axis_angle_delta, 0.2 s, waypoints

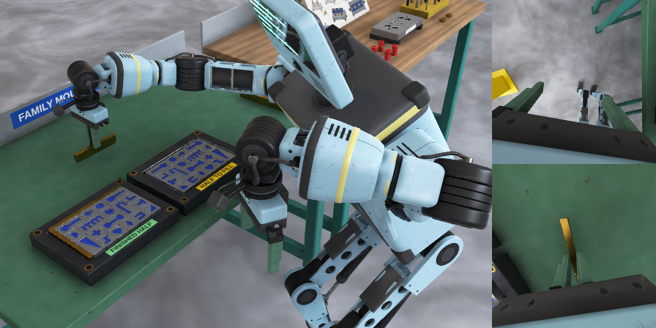R 626 -466 62, 0 0 -100, 47 -88 0, 11. L 444 315 275, 0 0 -100, 0 -100 0, 110. Base. Camera 758 1038 997, -30 -76 -57, -93 37 0

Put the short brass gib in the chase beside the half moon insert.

right position: -2.1 1.7 3.3; rotation: 0.00 0.00 -1.00 9.0; gripper: 0.0
left position: 0.0 0.0 0.0
base: 0.0 0.0 0.0
